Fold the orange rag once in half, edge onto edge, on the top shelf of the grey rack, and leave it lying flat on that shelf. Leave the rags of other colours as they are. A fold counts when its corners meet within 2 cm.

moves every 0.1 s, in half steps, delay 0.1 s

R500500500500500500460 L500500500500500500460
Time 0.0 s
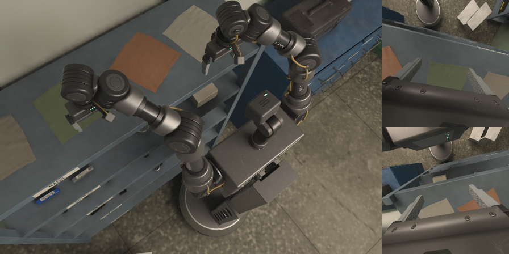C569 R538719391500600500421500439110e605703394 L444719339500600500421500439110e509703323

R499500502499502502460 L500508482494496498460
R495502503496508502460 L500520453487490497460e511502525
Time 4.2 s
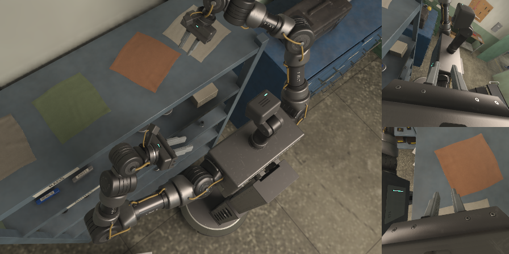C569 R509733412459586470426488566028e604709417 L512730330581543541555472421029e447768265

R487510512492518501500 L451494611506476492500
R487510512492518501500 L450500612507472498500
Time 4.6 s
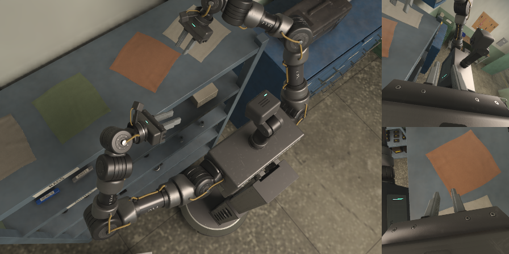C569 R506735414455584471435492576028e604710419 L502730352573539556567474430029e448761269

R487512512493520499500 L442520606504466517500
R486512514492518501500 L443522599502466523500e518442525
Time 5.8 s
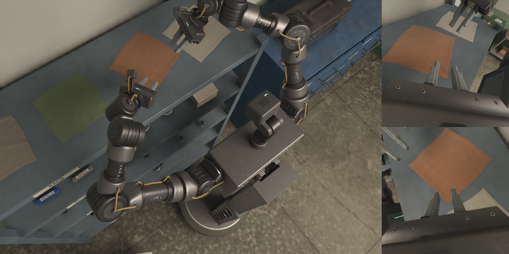C569 R501739419449582475455500589028e602712422 L482739383533556576592500461029e453742280

R500500503
hold
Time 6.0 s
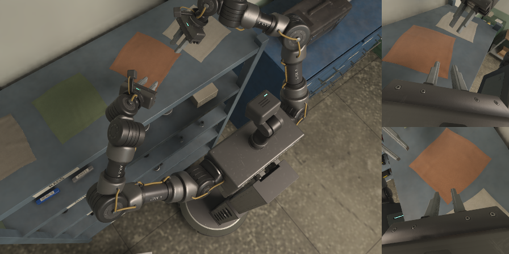C569 R501739419449582475455500589028e602712422 L482739383533556576592500461029e453742280

L502500501
L502500501
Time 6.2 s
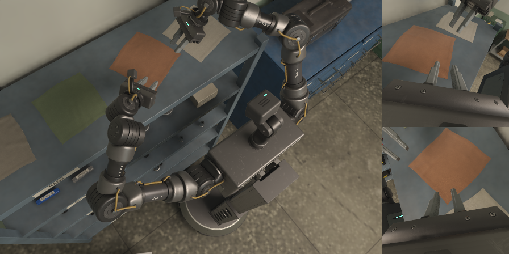C569 R501739419449582475455500589028e602712422 L482739383533556576592500461029e453742280

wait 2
R500504500 L502504501
R499522502 L500522503
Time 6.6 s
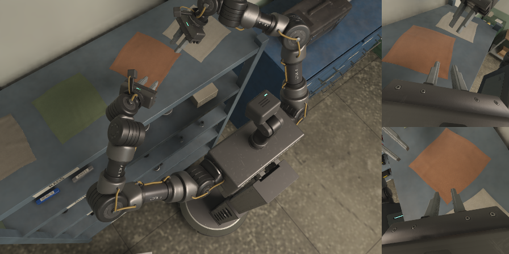C569 R501739419449582475455500589028e602712422 L482739383533556576592500461029e453742280

R496542502 L499544504
R495550503 L496550505
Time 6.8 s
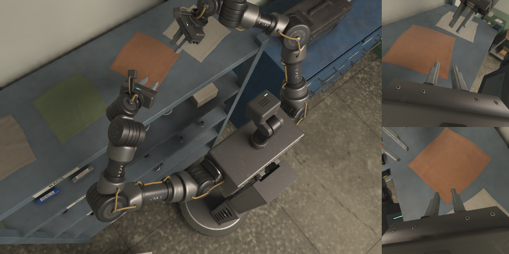C569 R501741419449582475455499589028e602712423 L482740383533556576592500460029e452743280

R496544502 L497544503
R499530502 L499530502
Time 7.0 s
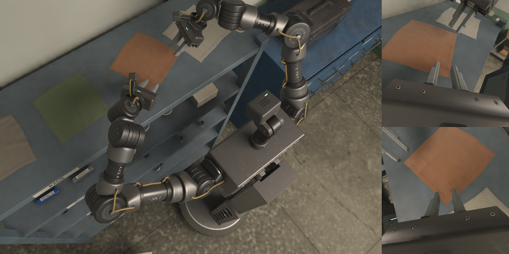C569 R500747419449582475455500589028e603714426 L482747384533556576592500461029e450748279

R503518500 L503520500
hold
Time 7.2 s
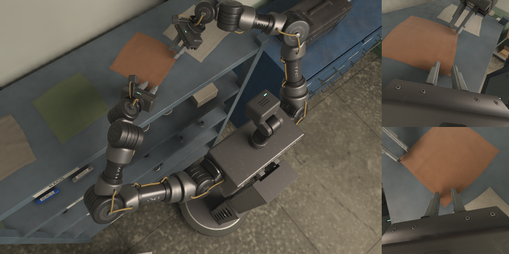C569 R500750419449582475455500589028e604714427 L481749384533556576592500461029e449749279

R503508500
R500508500498498499500
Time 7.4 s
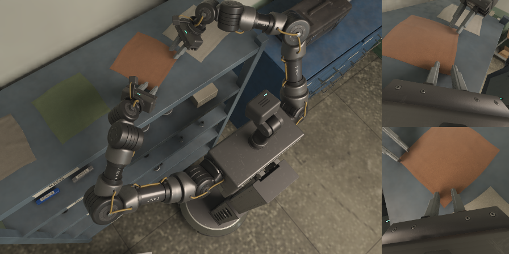C569 R500750419448582475455499589028e604714428 L482749384533555577592500461028e449749279

L497506503
hold
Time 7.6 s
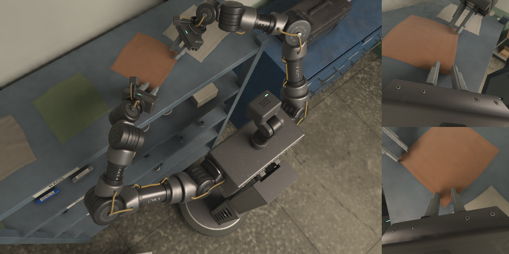C569 R501750419448582474455500589028e604714428 L482749384533555577592500461029e449749278

R496506499501500498490 L497504503497500500490
R492504494501500498490 L497504503497500500490
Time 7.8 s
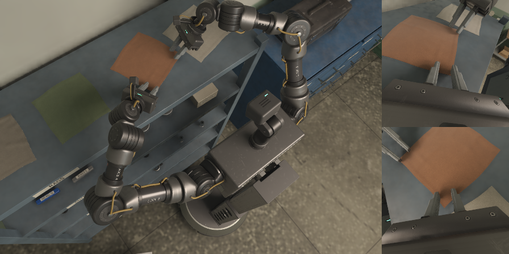C569 R501750419448581474455500589028e604714428 L482749384533555577592500461029e449749279

R491504489501500498490 L499502504499500502490
L497502503500500500490
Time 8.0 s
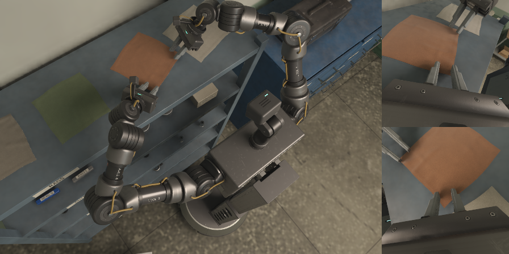C569 R500750418449582474455500589020e603714427 L482749384533556576592500461019e449749279

R496504499500500500491 L499502502500500500491
R497504500498500499491 L499502502498500499491
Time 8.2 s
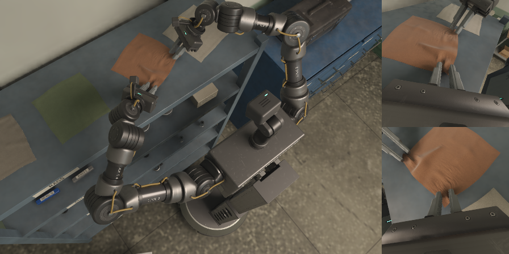C569 R500750417449582474455499589011e603714427 L482749384533555577592500461019e449749279

R499504502498500499495 L500502503499500502492
L500502503499500502495
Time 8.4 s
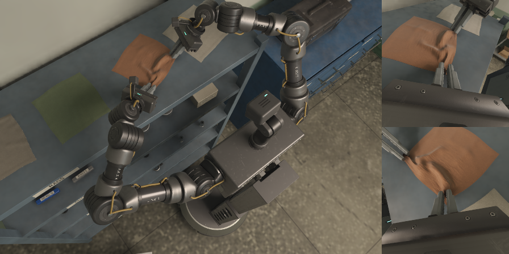C569 R500750417449582474455500589002e603714427 L482749384533555576592500461009e449749279

L499502502500500500495
hold
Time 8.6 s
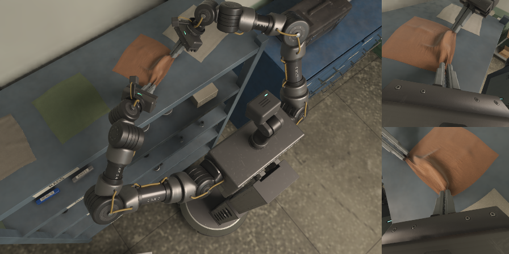C569 R500750417449582474455500589002e603714427 L482749384533556576592500461002e449749279

hold
hold
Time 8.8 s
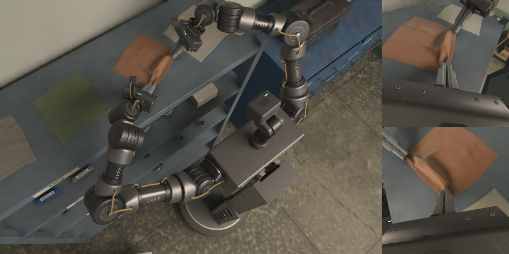C569 R500750417449582474455500589002e603714427 L482749384533555577592500461002e449749279

R505486497 L505486494500500500500
R513466490 L511464483503500500500
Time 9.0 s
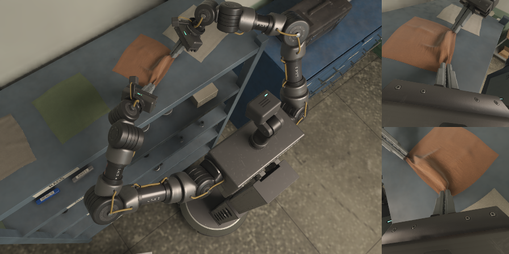C569 R500749417449582474455500589002e603714427 L482749384533555577592500461002e449749279

R524436478 L523434472507500498500
R535414464 L534414463510500495500
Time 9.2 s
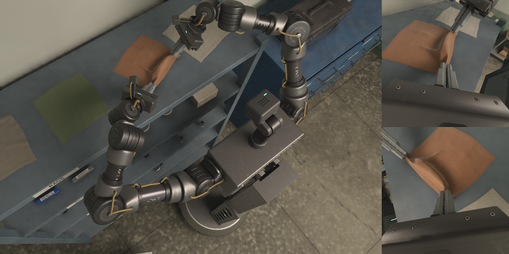C569 R501744416449582474455501589002e604712424 L483743382533553578592500461002e451748278

R540400455 L540402455512500495500
R540400455 L540400455512500495500e513478500
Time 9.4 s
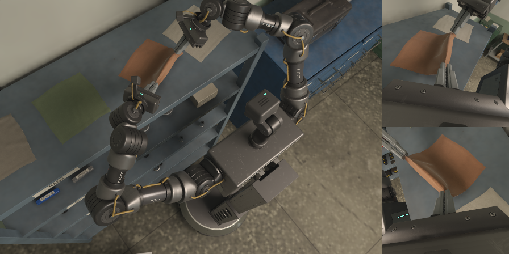C569 R505734412449582474455500589002e606709419 L487733377534550580592500461002e453745276

R538404458 L538402458512500495500e512476507
R534406463 L534406463512500495500e514474512
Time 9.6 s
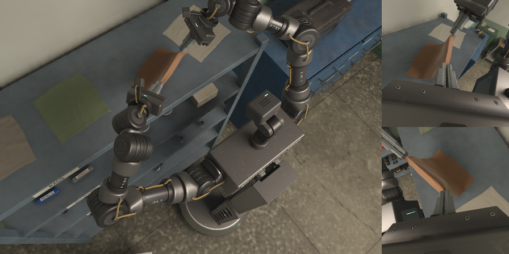C569 R510724407449582474455500589002e607707414 L492723373535545582592500461002e454743277

R533406467500502500500 L534406466512500495500e521468510
R530408468 L531408469512502495500
